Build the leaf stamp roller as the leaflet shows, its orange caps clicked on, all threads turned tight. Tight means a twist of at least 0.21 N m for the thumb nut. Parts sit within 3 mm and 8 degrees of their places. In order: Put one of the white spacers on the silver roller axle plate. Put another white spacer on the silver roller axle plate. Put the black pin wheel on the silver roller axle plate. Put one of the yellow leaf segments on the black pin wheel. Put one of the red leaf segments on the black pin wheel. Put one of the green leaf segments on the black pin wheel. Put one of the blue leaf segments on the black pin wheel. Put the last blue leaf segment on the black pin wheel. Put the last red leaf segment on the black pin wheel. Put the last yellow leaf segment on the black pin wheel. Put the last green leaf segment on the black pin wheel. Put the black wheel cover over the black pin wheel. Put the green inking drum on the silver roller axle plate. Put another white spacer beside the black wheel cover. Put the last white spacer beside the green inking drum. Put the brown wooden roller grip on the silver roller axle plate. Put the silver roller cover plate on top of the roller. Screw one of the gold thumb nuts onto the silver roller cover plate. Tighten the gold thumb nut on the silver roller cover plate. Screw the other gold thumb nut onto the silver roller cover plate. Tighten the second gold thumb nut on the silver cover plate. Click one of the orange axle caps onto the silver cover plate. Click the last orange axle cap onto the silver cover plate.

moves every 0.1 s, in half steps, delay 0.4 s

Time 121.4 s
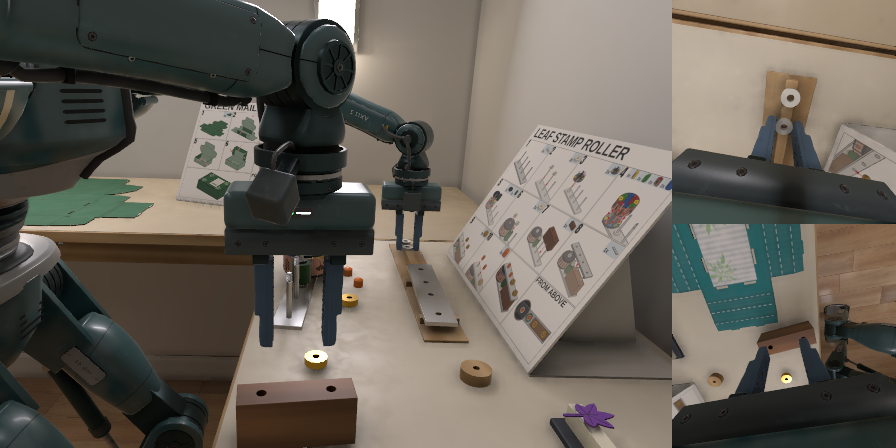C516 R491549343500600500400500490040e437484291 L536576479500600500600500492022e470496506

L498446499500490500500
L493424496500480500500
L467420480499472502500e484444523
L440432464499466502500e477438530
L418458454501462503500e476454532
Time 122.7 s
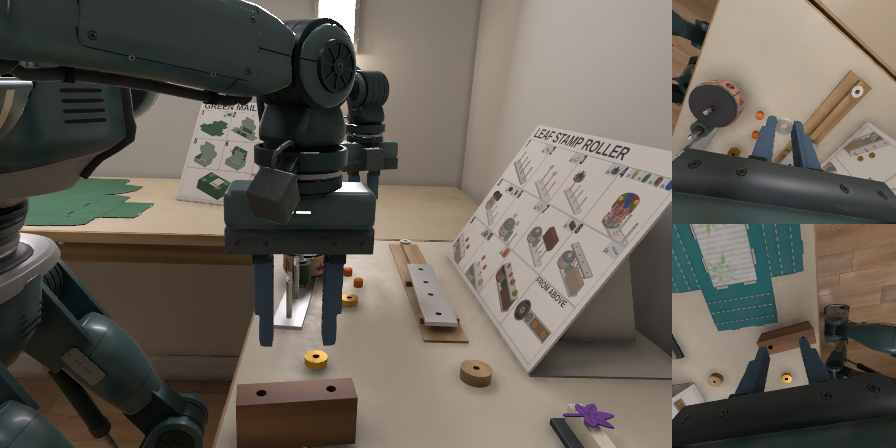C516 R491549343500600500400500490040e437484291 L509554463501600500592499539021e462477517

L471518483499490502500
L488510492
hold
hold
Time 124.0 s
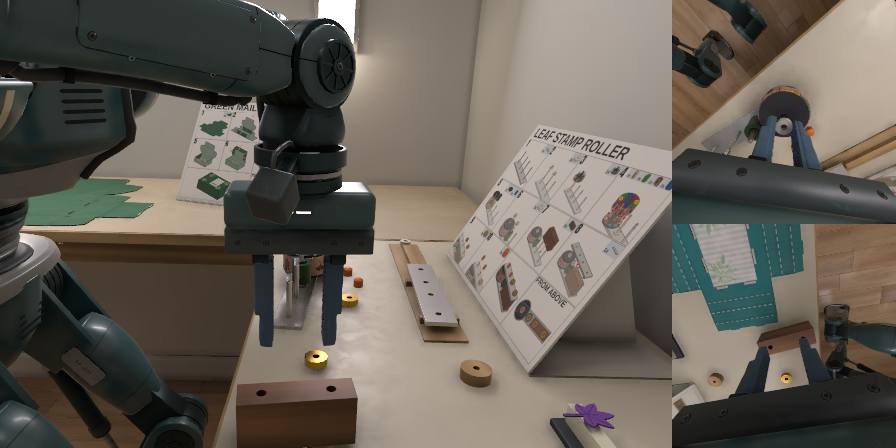C516 R491549343500600500400500490040e437484291 L487560449500600500577500564021e463475514

L502510501
L502510501
L500510500
L500510500
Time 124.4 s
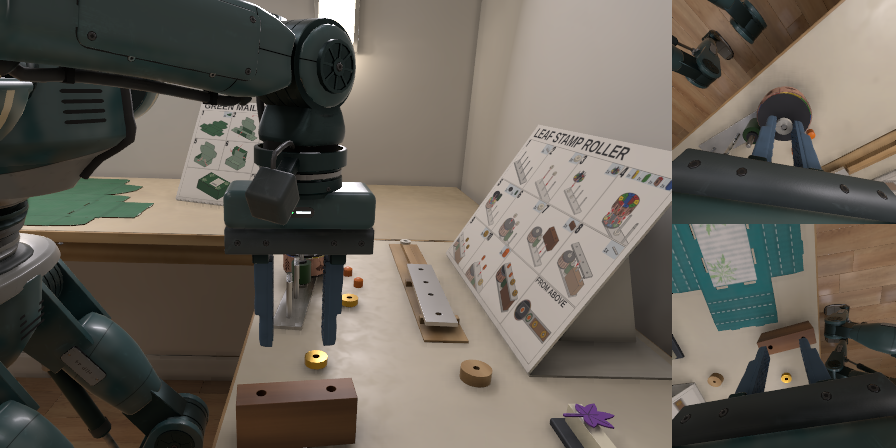C516 R491549343500600500400500490040e437484291 L487562449500600500577500564021e463476514

L500510500
L500510500
hold
hold
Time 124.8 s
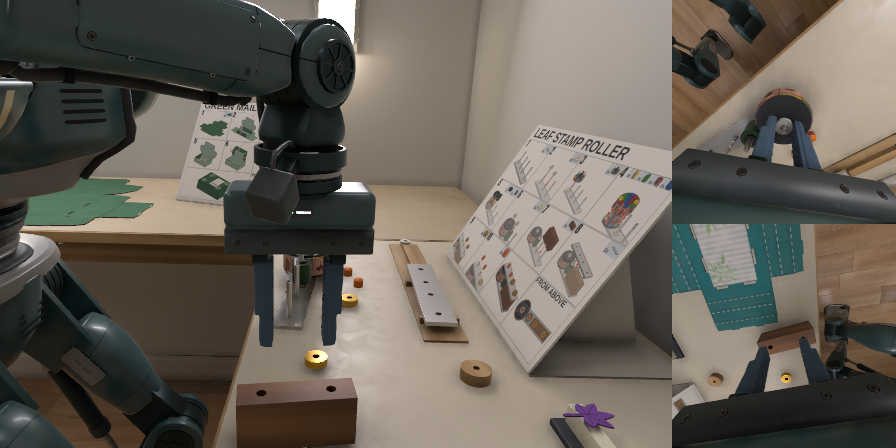C516 R491549343500600500400500490040e437484291 L487564450500600500577500564021e464477513

L500502500500500500509
hold
hold
hold
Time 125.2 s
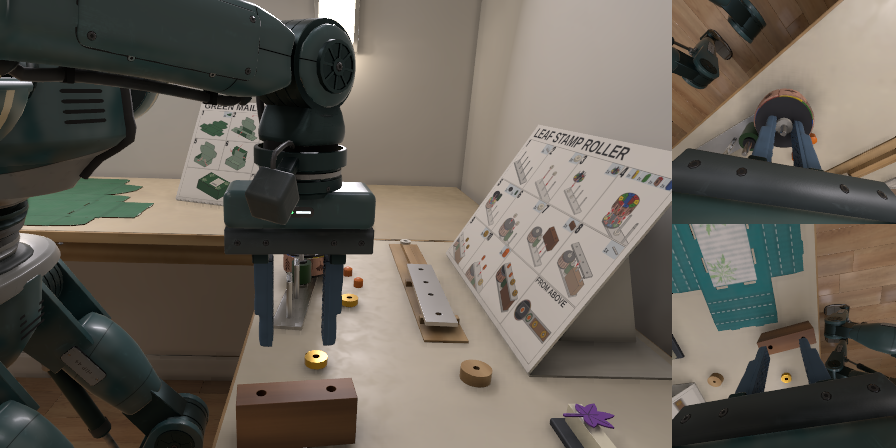C516 R491549343500600500400500490040e437484291 L487566450500600500577500564021e464478513

L500498500
L500488500
L502472501
L512450511500506500500
L530440523500512500500
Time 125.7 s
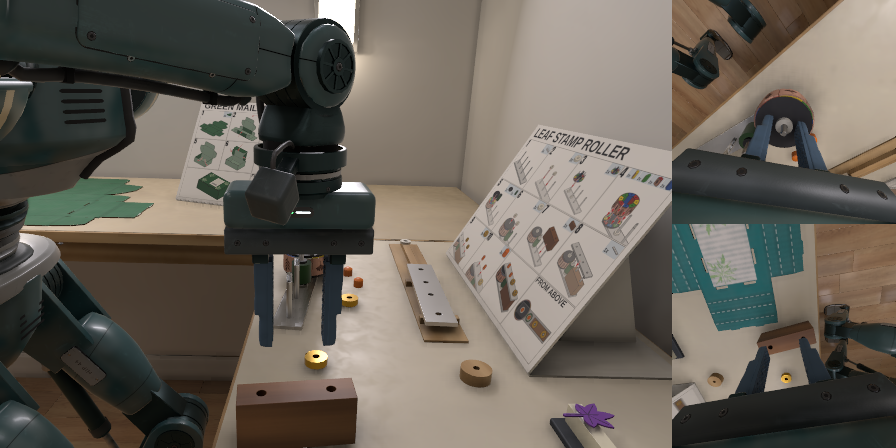C516 R491549343500600500400500490040e437484291 L487566450500600500577500564030e464478513

L559456545501520498500
L581482562501528498500e489502517
L592498572500532500500
L593500573500532500500
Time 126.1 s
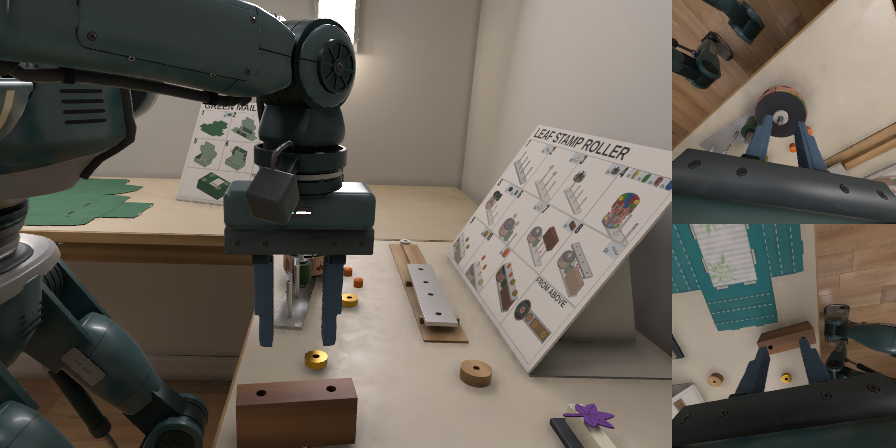C516 R491549343500600500400500490040e437484291 L489558451500600500579500562030e463476515

L592500572500532500500
L590500571501532498500
L592506572501534498500
L589514568501532498500
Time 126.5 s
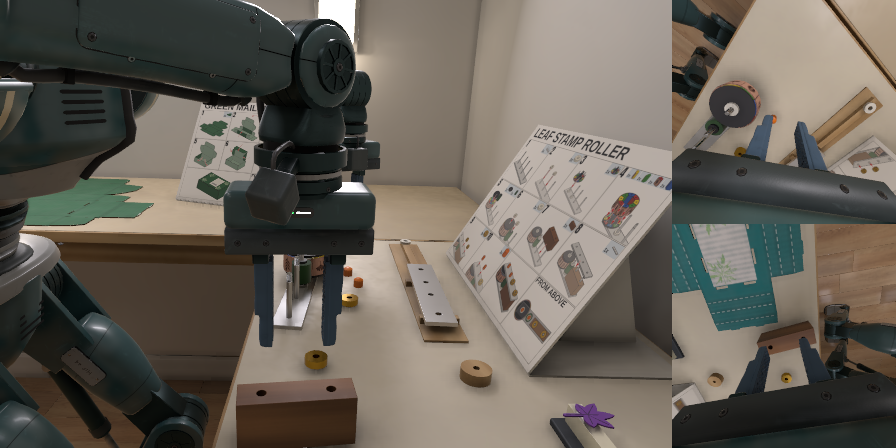C516 R491549343500600500400500490040e437484291 L506555465500600500590500545030e460476519

L576530556501528498500
L556542543501524498500
L535542526501516498500
L517532511501508498500
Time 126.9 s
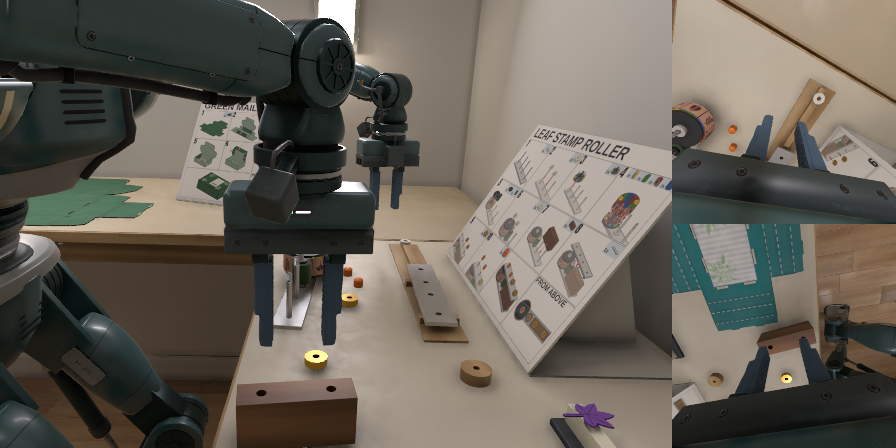C516 R491549343500600500400500490040e437484291 L525555481499600500598501522030e462481518

L508516503501504498500
L503506499
hold
hold
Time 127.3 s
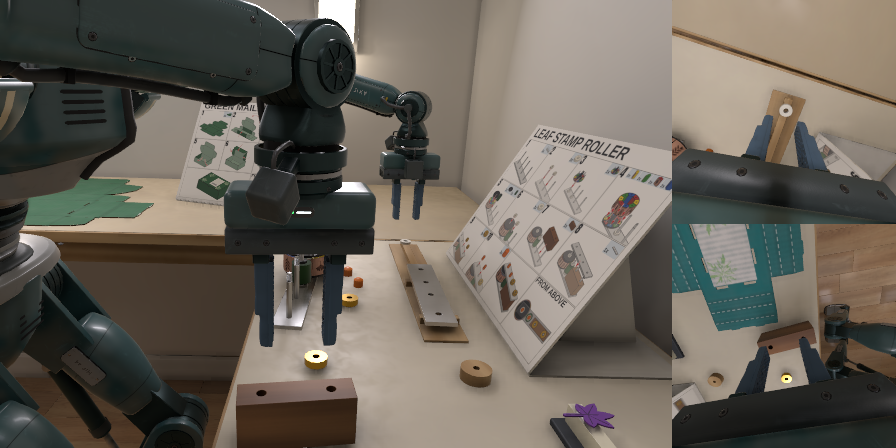C516 R491549343500600500400500490040e437484291 L536563489499600500600501508030e467489512

L498514499
L498530499
L498542499
L500546500
L500536500
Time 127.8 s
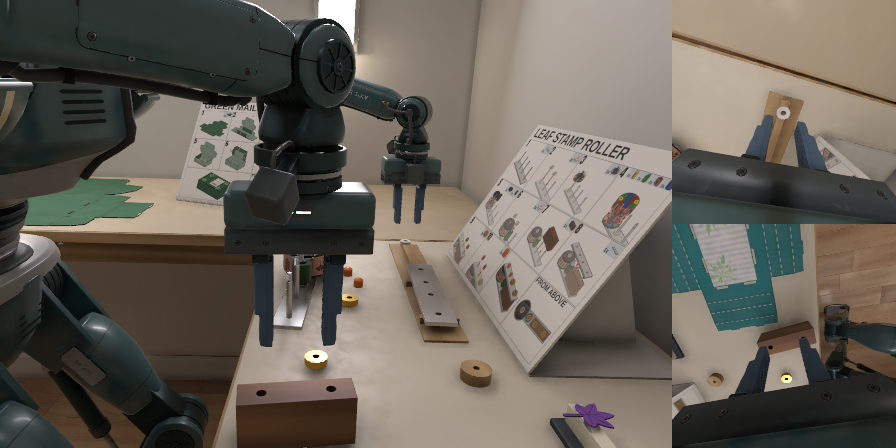C516 R491549343500600500400500490040e437484291 L536565489500600500600500507030e467491512

L500524500
hold
L500504500
hold
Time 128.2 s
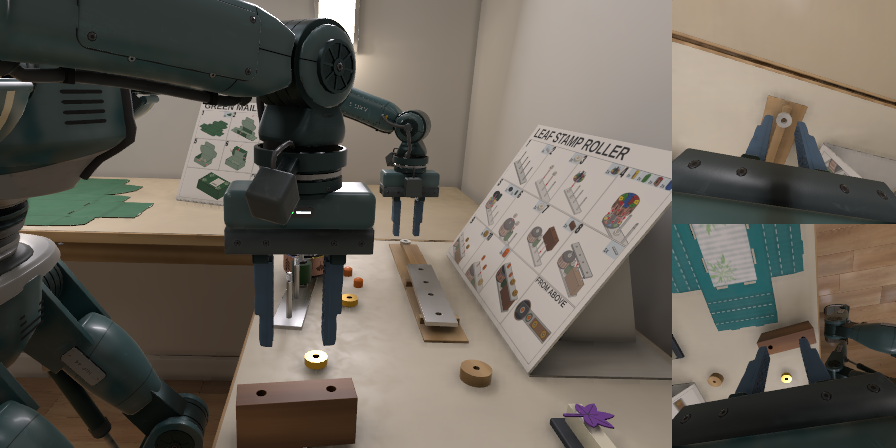C516 R491549343500600500400500490040e437484291 L536572489500600500600500507030e468495511

hold
L500500500500500500497
hold
L500500500500500500497
L500500500500500500497
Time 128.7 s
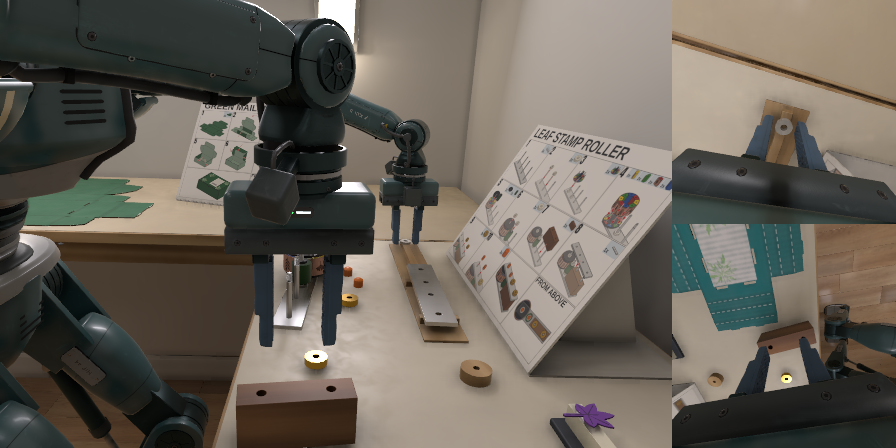C516 R491549343500600500400500490040e437484291 L536576489500600500600500507030e468496510

hold
L500500500500500500497
hold
L500500500500500500497
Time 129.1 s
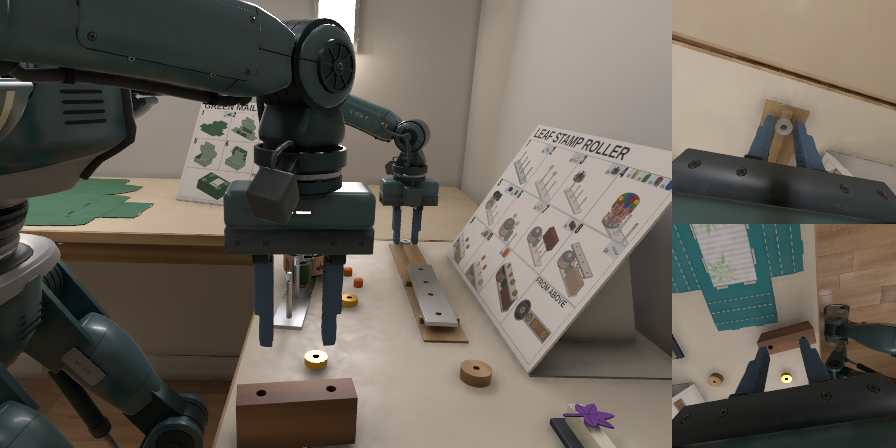C516 R491549343500600500400500490040e437484291 L536576489500600500600500507024e468496510

hold
L500500500500500500497
L500492500
L498482499e501484503
L498458499500496500497e497468505
L499432497500490500500
L484420484500484500500
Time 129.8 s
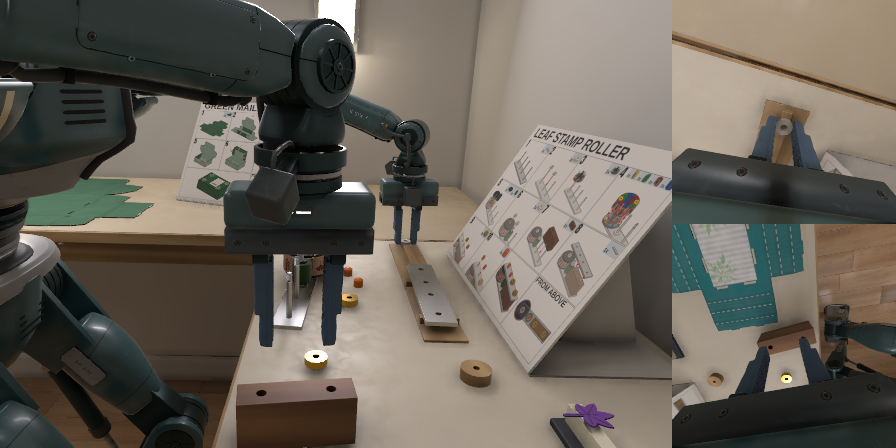C516 R491549343500600500400500490040e437484291 L536576489500600500600500507021e468496510

L459422458500478500500
L436442435500476500500
L423470421499474502500
L417492415499474502500
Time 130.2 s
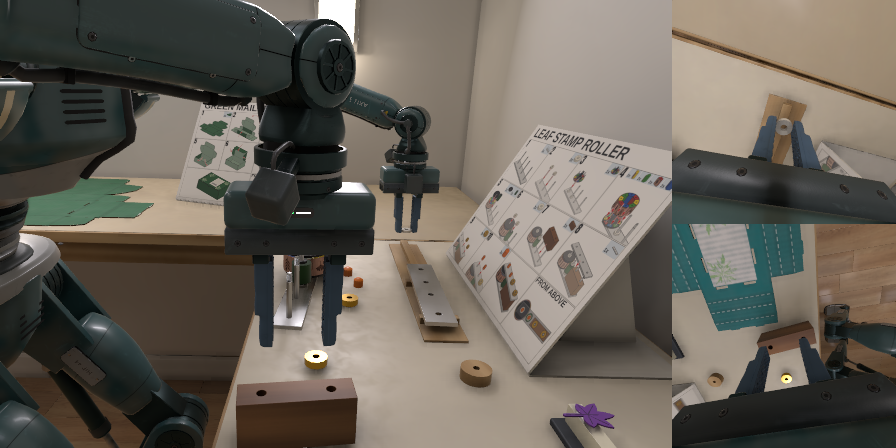C516 R491549343500600500400500490040e437484291 L536567489500600500599500510021e467491511

L414500413499472502500
L416502414499474502500
L415502411499474502500e507476478
L416502414499474502500
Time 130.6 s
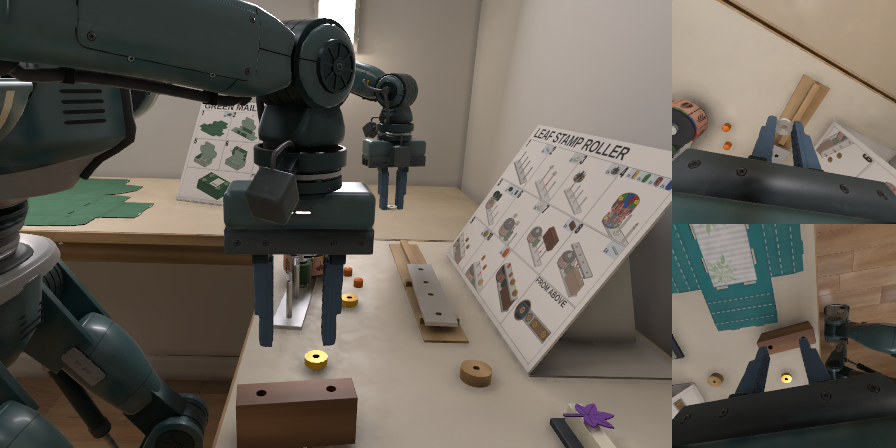C516 R491549343500600500400500490040e437484291 L524555476501600500596499527021e463481516

L414502413499472502500
L421506420499474502500
L433512431500478500500
L450518449500484500500
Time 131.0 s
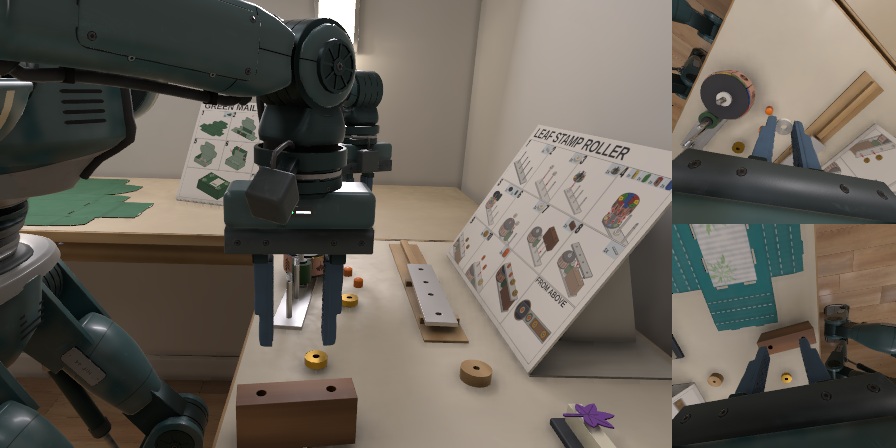C516 R491549343500600500400500490040e437484291 L506555457501600500589499545021e463476514

L468518466499492502500
L485514483499496502500
L494506494
hold
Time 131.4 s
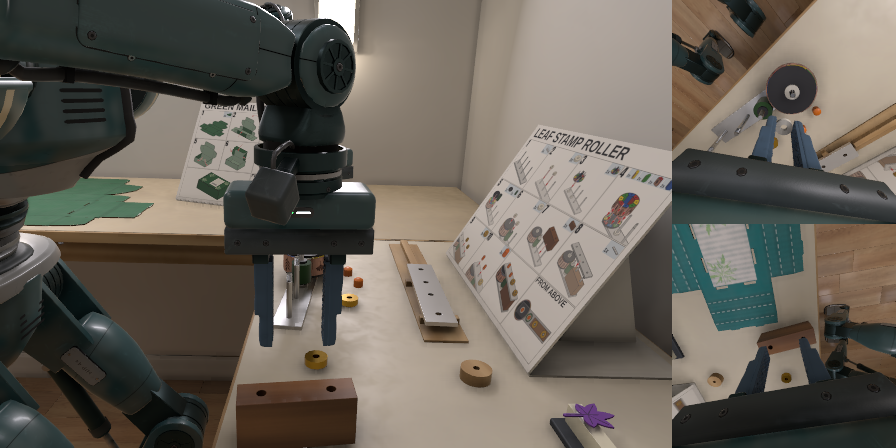C516 R491549343500600500400500490040e437484291 L490556440501600501580499560021e467473506

hold
hold
L502502501
L502506501
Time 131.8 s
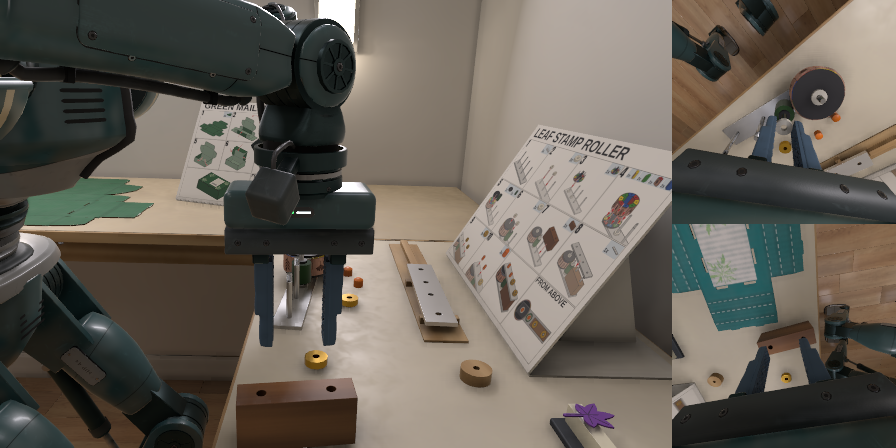C516 R491549343500600500400500490040e437484291 L485559435500600500577500564021e469473502

L502510501
L503510499
L501510498
L500510500
L500510500
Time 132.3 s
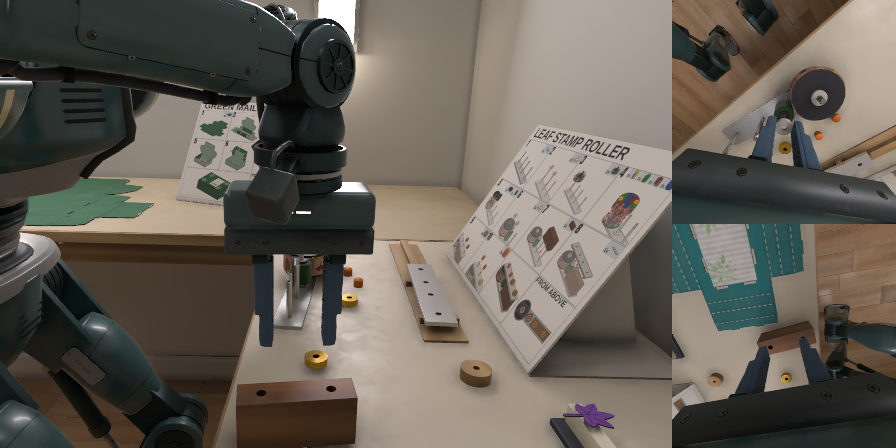C516 R491549343500600500400500490040e437484291 L486559436500600500577500564021e469474502

L500510500
L500510500
L500510500
L500510500e501498496
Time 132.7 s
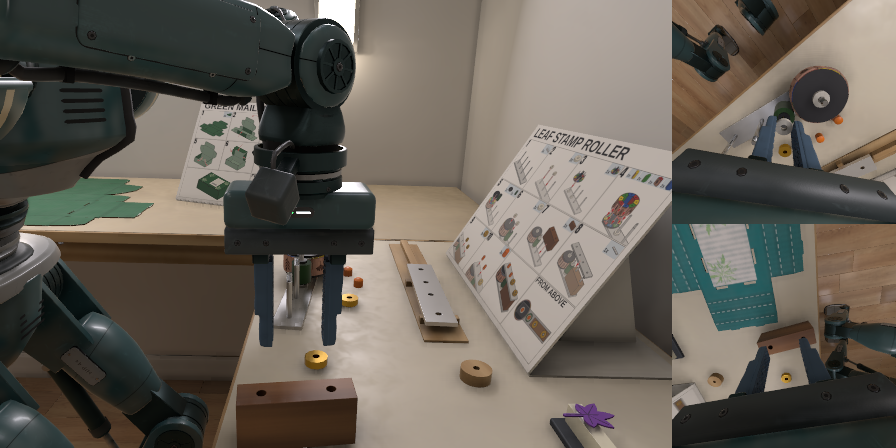C516 R491549343500600500400500490040e437484291 L486562435500600500577500564021e469475501

L500510500
L500508500
L500510500
L502508501
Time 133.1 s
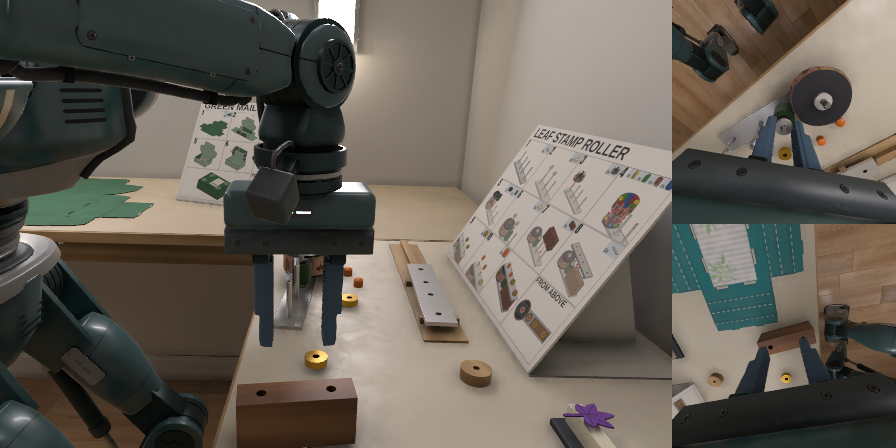C516 R491549343500600500400500490040e437484291 L486564435500600500577500564021e470476501

hold
hold
R499500504500514500500 L500500500500500500509
R500502507500530500500
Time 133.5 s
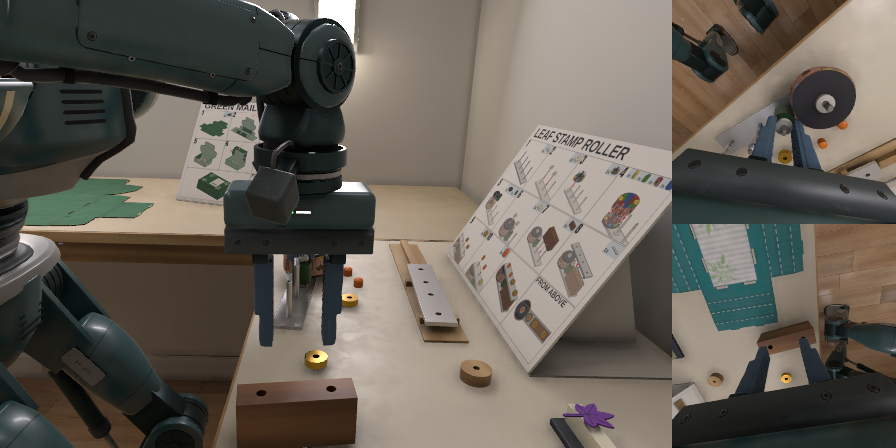C516 R491549343500600500400500490040e437484291 L486566435500600500577500564021e470477500

R500506514500554500500 L500488500
R498510518500576500500e511496505 L499474502
R498514518500588500500e513492509 L499452512
R499518516500592500500 L500440529
